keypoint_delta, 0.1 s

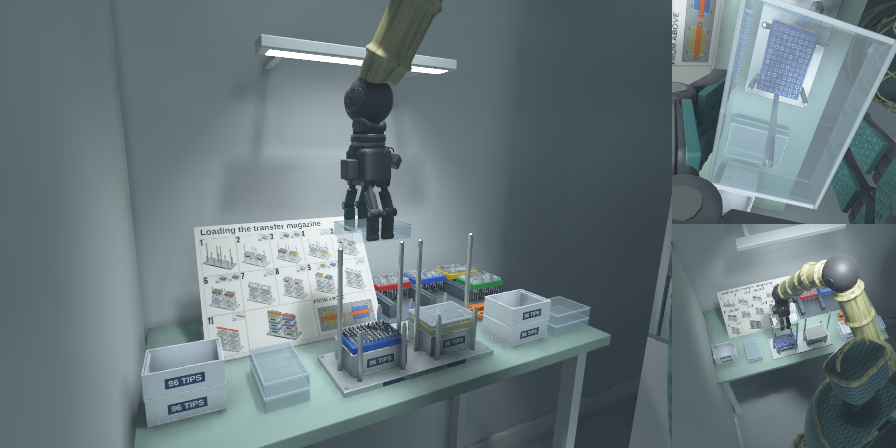R 60 136 679, 1 100 1, 40 1 -92, 81. Base. Camera 423, 0 18 98, 100 0 0

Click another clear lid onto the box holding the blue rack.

R500506500505500490495499512 B500500500
